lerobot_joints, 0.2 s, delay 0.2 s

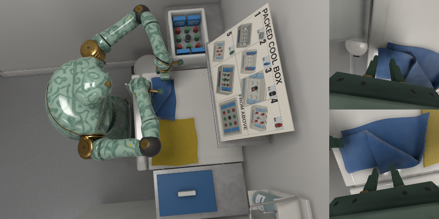R joints 136 8 -98 117 -108 93 -103, 414 26 54, 22 1 -98, 4 -100 0, 32. L joints 118 39 -86 114 -121 114 38, 501 139 52, 8 -3 -100, -1 -100 3, 30. Torso joints 155. Base. Camera 470 -306 1277, 1 21 -98, 100 -5 0
{"right_j1.pos": 135.6, "right_j2.pos": 7.7, "right_j3.pos": -97.8, "right_j4.pos": 117.1, "right_j5.pos": -107.6, "right_j6.pos": 93.2, "right_j7.pos": -102.6, "right_grip.pos": 29, "left_j1.pos": 117.8, "left_j2.pos": 39.1, "left_j3.pos": -86.3, "left_j4.pos": 114.4, "left_j5.pos": -120.6, "left_j6.pos": 113.9, "left_j7.pos": 37.6, "left_grip.pos": 28, "t1.pos": 154.8, "forward.pos": 0.0, "left.pos": 0.0, "turn_left.pos": 0.0}

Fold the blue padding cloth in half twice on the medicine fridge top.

{"right_j1.pos": 133.9, "right_j2.pos": 7.3, "right_j3.pos": -99.0, "right_j4.pos": 117.8, "right_j5.pos": -109.0, "right_j6.pos": 91.9, "right_j7.pos": -100.9, "right_grip.pos": 29, "left_j1.pos": 116.0, "left_j2.pos": 38.9, "left_j3.pos": -87.0, "left_j4.pos": 114.4, "left_j5.pos": -122.0, "left_j6.pos": 112.0, "left_j7.pos": 38.0, "left_grip.pos": 28, "t1.pos": 154.8, "forward.pos": 0.0, "left.pos": 0.0, "turn_left.pos": 0.0}
